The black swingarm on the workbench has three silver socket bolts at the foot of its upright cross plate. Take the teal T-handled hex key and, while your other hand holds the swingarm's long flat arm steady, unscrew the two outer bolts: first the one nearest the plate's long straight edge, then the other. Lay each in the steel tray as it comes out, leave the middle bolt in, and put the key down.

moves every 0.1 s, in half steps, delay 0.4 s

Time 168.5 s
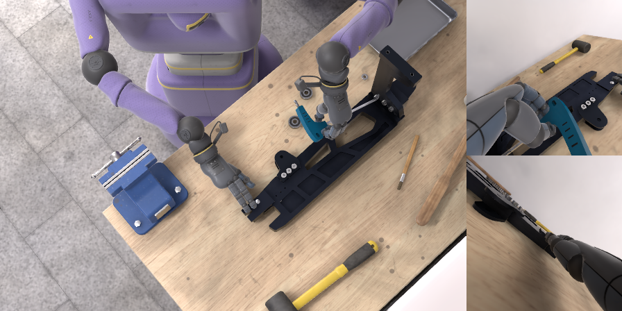C570 R476921374523591466549459423026t551588563i526630584m507630584e394882449 L533881401467594502447480582011t517475605i526448606m507448606e576861480

Ri498486513m498486513 L495508494506498493500
Ri498486513m498486513 L495520489509494487500
Ri498486514m498486513 L496530486514492482500
Ri498487513m498487513 L498534486514494482500
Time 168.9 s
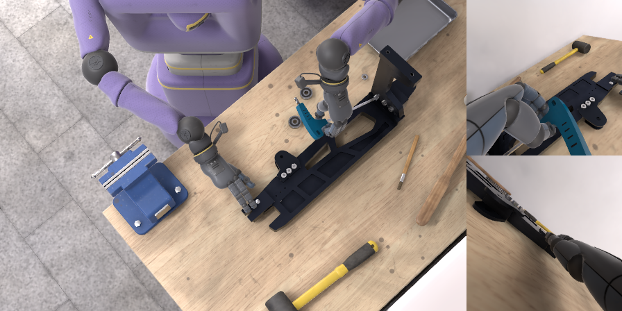C570 R476921374523591466549459423026t551588563i526630584m507630584e394882449 L533880402468595502447480582011t517475605i526448606m507448606e576861479

Ri498485514m498486514 L498532490512496483500e481494474
Ri498486513m498487513 L494528501508502485500
Ri498486513m498487513 L492520506506504488500
Ri498487513m498487513 L494512505
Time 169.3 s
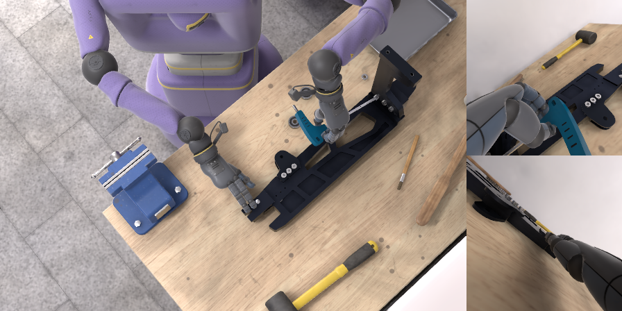C570 R476921374523591466549459423026t551588563i526630584m507630584e394882449 L533886399478597509441479578011t517475605i526448606m507448606e573861473

Ri498487513m498487513 L499502503501502497500
Ri498487513m498487513
Ri498487512m498488512
Ri498486513m498487512 L499502503496500495500
